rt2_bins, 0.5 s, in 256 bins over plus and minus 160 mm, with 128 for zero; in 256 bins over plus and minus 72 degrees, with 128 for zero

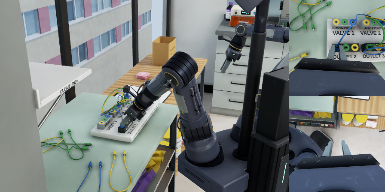R 332 -238 212, 26 26 -93, 71 -71 0, 30. L 354 356 79, 53 31 -79, 50 -86 0, 12. Base. Camera -786 1046 788, 75 -53 -40, -58 -82 -1

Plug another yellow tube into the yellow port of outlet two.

0 128 128 128 128 128 128 185 124 126 131 128 128 128 192 128 128 128
